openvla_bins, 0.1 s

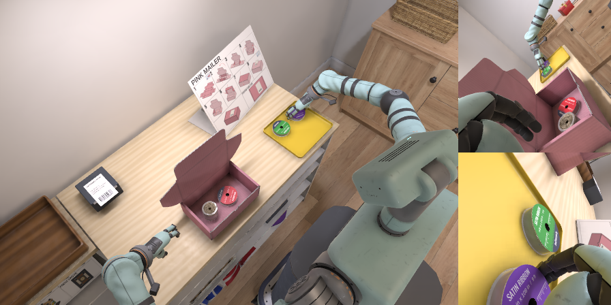R 301 -177 1431, -11 34 94, -86 43 -26, 74, tips 13 -5 105, 18 84 106, 4 80 105. L -172 267 935, 14 33 93, -48 85 -23, 47, tips 13 -10 105, 18 -69 105, 4 -70 105. Base. Camera 1131, -2 -54 -84

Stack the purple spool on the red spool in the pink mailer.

128 128 128 128 128 128 184 128 128 128 128 128 128 128 127 127 128 128 128 128 128 128 152 128 128 128 128 128 128 128 128 128 128 128 128
